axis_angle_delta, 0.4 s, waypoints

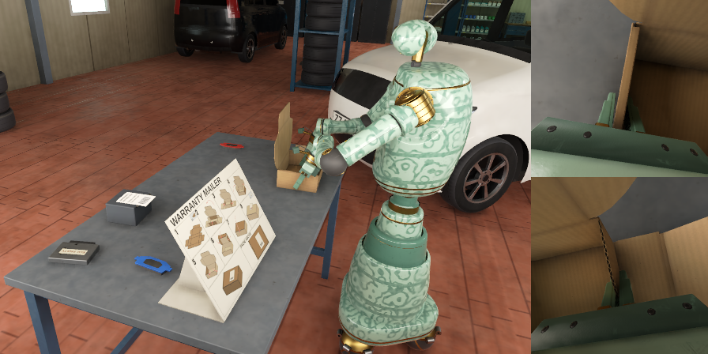R 470 -150 818, 41 1 -91, 3 -100 0, 3. L 446 103 823, 44 10 -89, -1 -99 -12, 16. Base. Camera 202 1614 1571, 22 -88 -43, -96 -26 4

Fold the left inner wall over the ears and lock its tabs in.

right position: 0.1 -0.1 -0.6; rotation: -0.16 -0.98 -0.14 0.7; gripper: 2.5
left position: 0.1 0.0 -1.2; rotation: 0.75 -0.41 0.52 1.9; gripper: 0.6
base: 0.0 0.0 0.0
